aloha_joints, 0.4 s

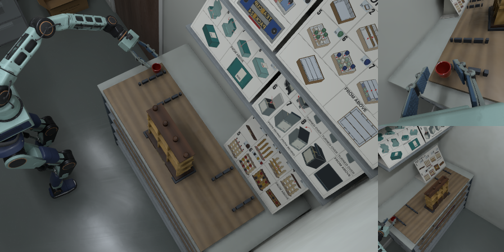R joints -28 71 -33 59 141 -48 107, 779 -65 99, 42 -76 -50, -87 -49 0, 68. Torso joints 374. Base. Camera 220 -1092 1744, 28 32 -90, 83 -55 7
[-0.496, 1.246, -0.572, 1.029, 2.457, -0.839, 1.863, 0.49, 0.374, 0.000, 0.000, 0.000]

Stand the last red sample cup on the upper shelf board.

[-0.481, 1.295, -0.569, 1.011, 2.445, -0.811, 1.895, 0.49, 0.374, 0.000, 0.000, 0.000]
